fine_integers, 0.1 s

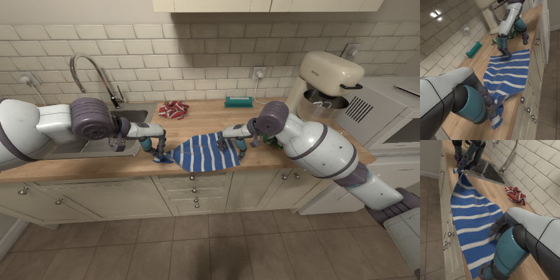R 594 -136 967, -2 -1 -100, 70 71 -2, 73, tips 21 11 153, 30 104 155, 6 104 155. L 576 168 1016, 1 0 -100, -71 71 -1, 0, tips 20 -50 154, 30 -60 154, 5 -63 154. Base. Head -5 45. Camera 194 -7 1451, 70 -6 -71, -9 -100 0
59429,-13592,96725,-11859,-28914,273,7264,2134,1116,15312,3028,10416,15470,583,10424,15459,57603,16835,101573,-12009,28955,-54,0,2038,-4958,15350,3000,-5963,15396,545,-6257,15381,0,0,0,-860,7854

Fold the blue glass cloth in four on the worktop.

59465,-13531,95370,-11866,-28924,258,7230,2157,1136,15316,3032,10374,15471,593,10373,15449,57568,16632,101010,-12014,28959,-55,0,2602,-8589,13672,2811,-3734,14271,685,-5184,14840,14,1,-1,-862,7848
